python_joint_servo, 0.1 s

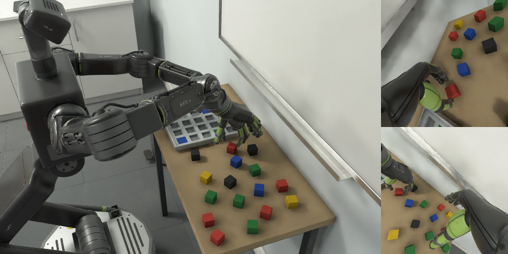R joints -17 123 22 110 98 -50 39, 480 -344 986, 0 0 -100, 100 0 0, 96, tips 15 -12 123, 21 106 124, 4 106 125, -13 107 122, -28 104 102. L joints 81 -7 -84 54 71 -54 13, 564 -181 815, 0 0 -100, -64 77 0, 41, tips 15 -19 125, 24 -75 126, 6 -75 125, -10 -40 66, -22 -39 59. Torso joints 297. Base. Camera 45 -1077 1669, 30 74 -61, 92 -40 -3
right.servo_j([-0.301, 2.141, 0.378, 1.921, 1.702, -0.868, 0.673])
right.gripper.move(0.096)
right.move_thumb(0.015, -0.012, 0.123)
right.move_index(0.021, 0.106, 0.124)
right.move_middle(0.004, 0.106, 0.125)
right.move_ring(-0.013, 0.107, 0.122)
right.move_little(-0.028, 0.104, 0.102)
left.servo_j([1.421, -0.128, -1.463, 0.951, 1.235, -0.950, 0.234])
left.gripper.move(0.041)
left.move_thumb(0.015, -0.019, 0.125)
left.move_index(0.024, -0.075, 0.126)
left.move_middle(0.006, -0.075, 0.125)
left.move_ring(-0.010, -0.040, 0.066)
left.move_little(-0.022, -0.039, 0.059)
torso.move(0.297)
base.move(0.000, 0.000, 0.000)

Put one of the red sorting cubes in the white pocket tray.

left.servo_j([1.415, -0.134, -1.464, 0.936, 1.235, -0.944, 0.225])
left.move_thumb(0.015, -0.018, 0.124)
left.move_index(0.024, -0.074, 0.125)
left.move_ring(-0.010, -0.040, 0.065)
